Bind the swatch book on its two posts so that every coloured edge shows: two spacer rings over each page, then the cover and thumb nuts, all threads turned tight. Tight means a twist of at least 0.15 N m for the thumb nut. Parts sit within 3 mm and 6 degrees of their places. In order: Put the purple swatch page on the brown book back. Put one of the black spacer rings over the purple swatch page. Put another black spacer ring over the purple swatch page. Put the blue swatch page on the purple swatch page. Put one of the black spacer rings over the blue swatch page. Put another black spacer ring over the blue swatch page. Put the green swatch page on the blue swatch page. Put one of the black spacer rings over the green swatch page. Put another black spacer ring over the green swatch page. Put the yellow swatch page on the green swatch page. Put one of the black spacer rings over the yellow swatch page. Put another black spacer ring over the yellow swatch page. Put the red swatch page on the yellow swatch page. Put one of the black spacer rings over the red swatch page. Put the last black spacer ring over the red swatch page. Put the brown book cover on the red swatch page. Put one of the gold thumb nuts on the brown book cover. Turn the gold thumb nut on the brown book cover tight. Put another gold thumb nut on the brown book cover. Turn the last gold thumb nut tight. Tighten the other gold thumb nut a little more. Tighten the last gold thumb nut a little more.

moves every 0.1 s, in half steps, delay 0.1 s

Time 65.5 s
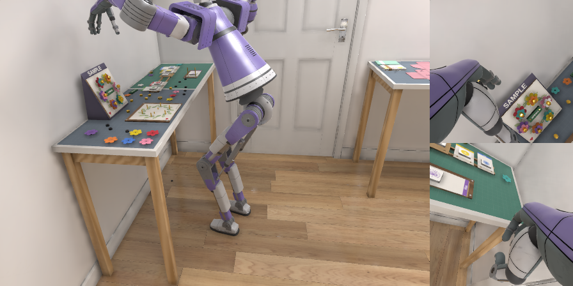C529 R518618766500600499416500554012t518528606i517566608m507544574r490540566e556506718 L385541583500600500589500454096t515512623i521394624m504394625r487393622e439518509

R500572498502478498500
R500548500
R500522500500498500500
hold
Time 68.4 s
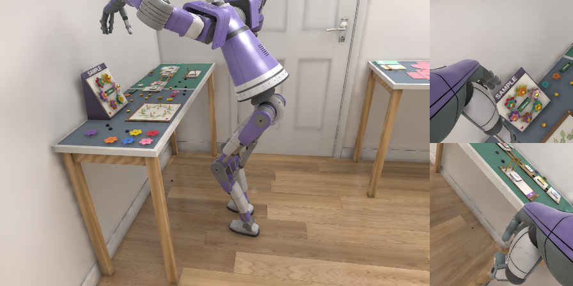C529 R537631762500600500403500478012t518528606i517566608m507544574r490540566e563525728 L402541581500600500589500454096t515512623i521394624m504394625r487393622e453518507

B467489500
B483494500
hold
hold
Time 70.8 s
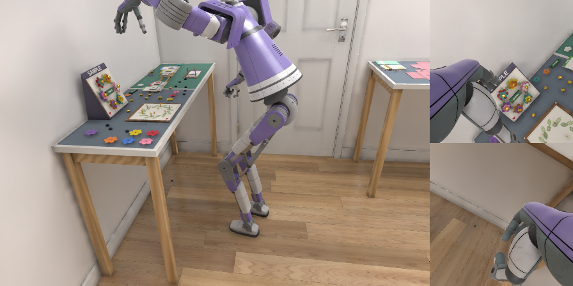C529 R520679731497599485402500522012t518528606i517566608m507544574r490540566e582567722 L414541579500600500589500454096t515512623i521394624m504394625r487393622e468518505

R457560447496562502500e524600422
R474550459496568502500e525592412
R491540469496574500500e526582404
R512534477496576498500e525570398
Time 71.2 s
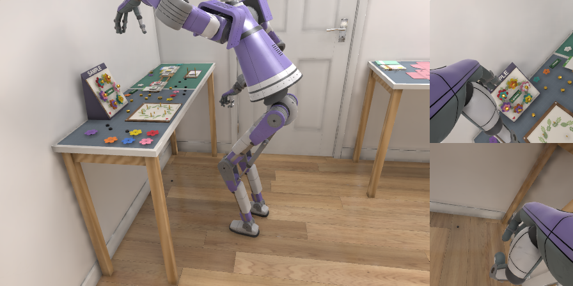C529 R512691721488598485423501564012t518528606i517566608m507544574r490540566e587588707 L414541579500600500589500454096t515512623i521394624m504394625r487393622e468518505

R534530483499578494500e521560394
R554526487499578492500
R568520485499576490500
R582518482501574488500
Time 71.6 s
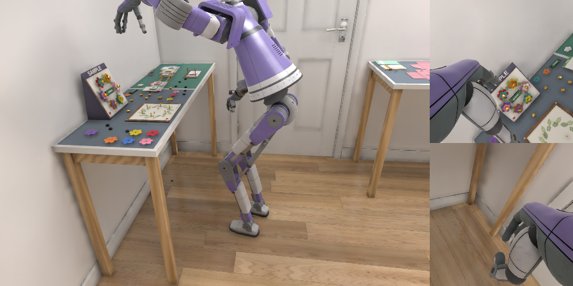C529 R520696718485598490469505595012t518528606i517566608m507544574r490540566e591600686 L414541579500600500589500454096t515512623i521394624m504394625r487393622e468518505

R590512481501570486500
R593510477502564484500
R589506473504556484500
R579502474503548486500
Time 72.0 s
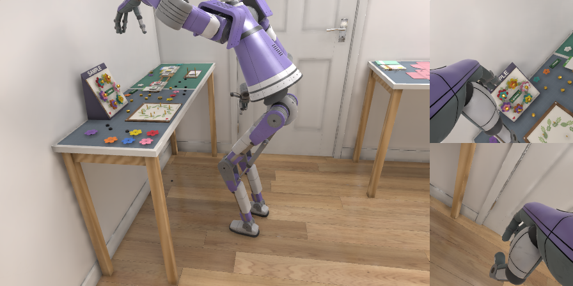C529 R539699714492600497518505598012t518528606i517566608m507544574r490540566e593605666 L414541579500600500589500454096t515512623i521394624m504394625r487393622e468518505

R569500475501540488500
R552498481501528490500e496502457
R536498486501518492500
R517500492500510496500
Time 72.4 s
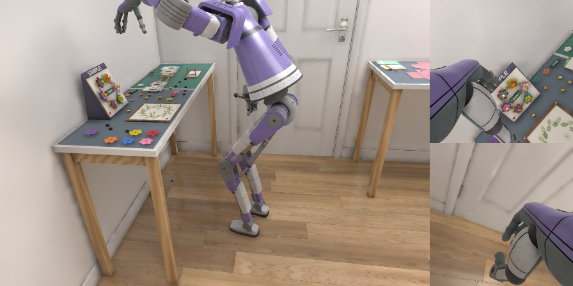C529 R552698710499600499544501590012t518528606i517566608m507544574r490540566e594606655 L414541579500600500589500454096t515512623i521394624m504394625r487393622e468518505

hold
R500500500
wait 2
B500500501
B499499505
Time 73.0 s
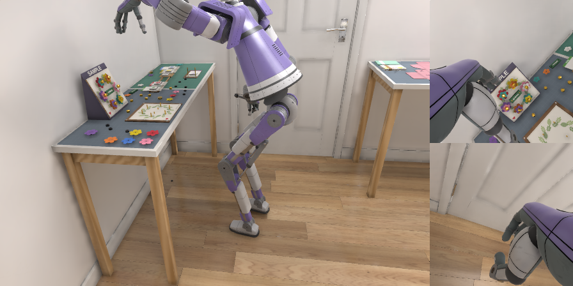C529 R554698709500600500546500589012t518528606i517566608m507544574r490540566e593606652 L414541579500600500589500454096t515512623i521394624m504394625r487393622e468518505

B497497511
B494494517
B492492523
B490490529
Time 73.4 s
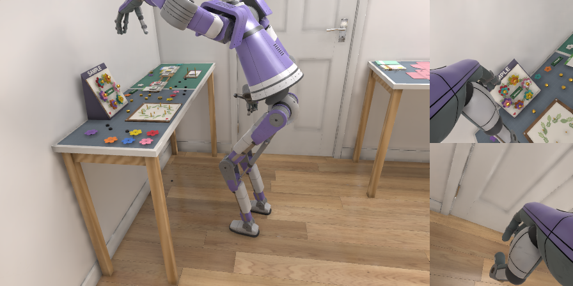C529 R552698710500600500543500590012t518528606i517566608m507544574r490540566e594606655 L417541575500600500590500457096t515512623i521394624m504394625r487393622e473518503

B489488535
B487486540
B485485546
B483483551
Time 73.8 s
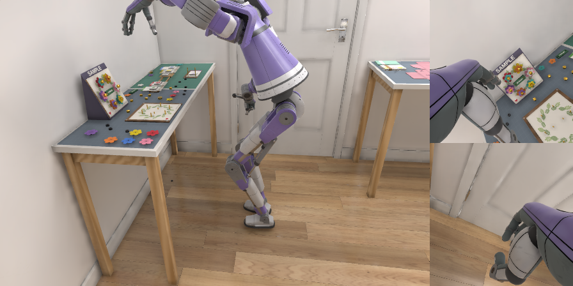C529 R548698713500600500533500594012t518528606i517566608m507544574r490540566e595606662 L428541565500600500594500467096t515512623i521394624m504394625r487393622e490518499

B482481556
B481479560
B479478566
B478477569
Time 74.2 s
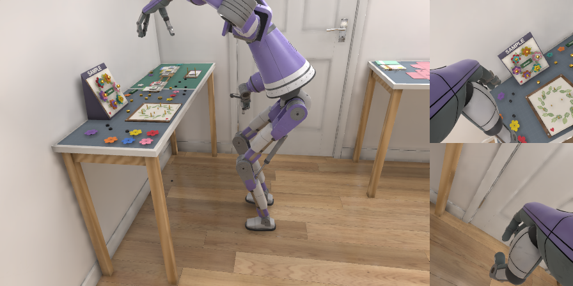C529 R540698717500600500516500599012t518528606i517566608m507544574r490540566e595606674 L447541550500600500599500483096t515512623i521394624m504394625r487393622e517518496

B477475572
B476473577
B475472580
B475472581
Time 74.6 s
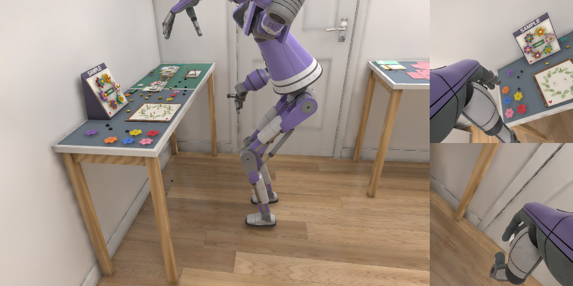C529 R531698719500600500498500600012t518528606i517566608m507544574r490540566e593606689 L471541538500600500600500502096t515512623i521394624m504394625r487393622e554518499

B474471584
B473470585
B473469587
B473469588
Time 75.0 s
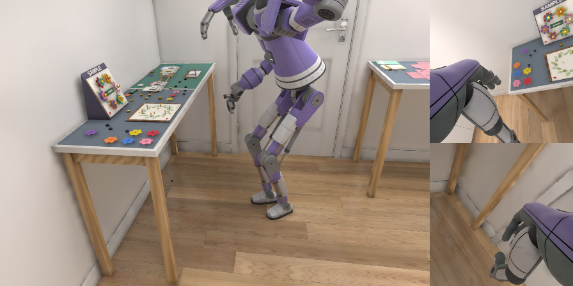C529 R517698720500600500471500596012t518528606i517566608m507544574r490540566e586606706 L509541530500600500596500529096t515512623i521394624m504394625r487393622e595519512

B473469589
B472469589
B472469589
B473470587
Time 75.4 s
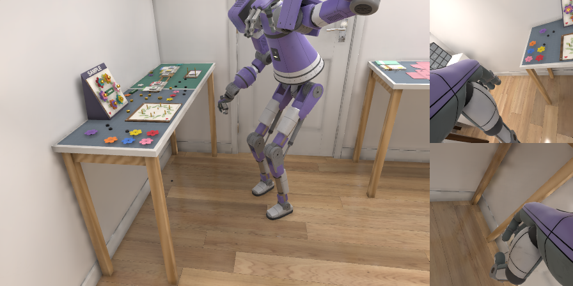C529 R505698718500600500450500586012t518528606i517566608m507544574r490540566e574606721 L540541530500600500586500550096t515512623i521394624m504394625r487393622e632519537

B473470587
B474471584
B474471582
B475473580
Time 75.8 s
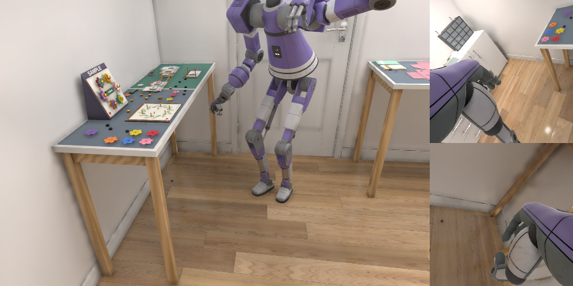C529 R493698712500600500427500569012t518528606i517566608m507544574r490540566e560606733 L579541542500600500569500572096t515512623i521394624m504394625r487393622e662519569

B476473578
B477474574
B478476569
B478477568
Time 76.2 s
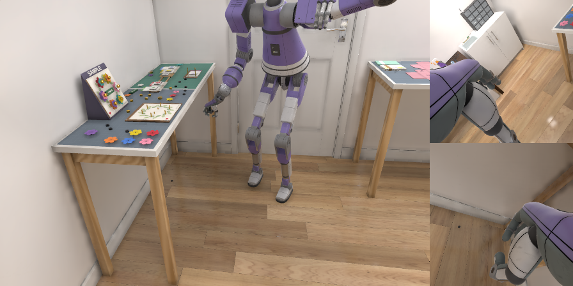C529 R484698705500600500414500551012t518528606i517566608m507544574r490540566e544606740 L605541558500600500551500586096t515512623i521394624m504394625r487393622e681519603

B480479564
B481481558
B483482552
B485484546
